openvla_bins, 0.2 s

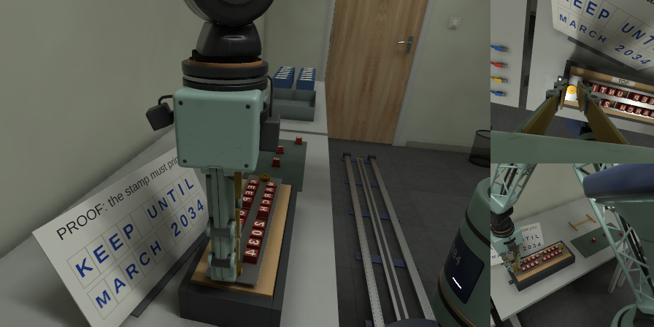R -27 130 431, -2 90 43, 12 -43 90, 25. Base. Camera 413, 3 -90 -43

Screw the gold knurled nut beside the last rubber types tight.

128 128 128 128 130 129 26 128 128 128
